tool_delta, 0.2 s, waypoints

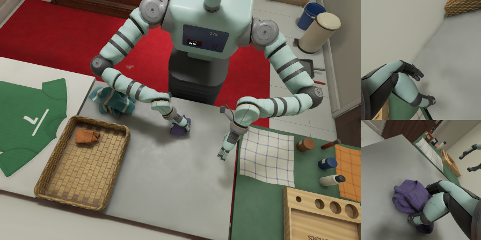R 54 869 368, 0 100 0, 89 0 -45, 44, tips 13 13 105, 18 70 105, 3 69 105. L 219 751 227, 0 100 0, 37 0 93, 50, tips 13 -8 104, 18 -71 105, 3 -71 106. Base. Camera 883, 6 91 42, 100 -6 0

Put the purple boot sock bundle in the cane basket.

R500500500500500500490t500503500i500490500m500495500 L500500500500500500499t500501500i500500500 B500500500
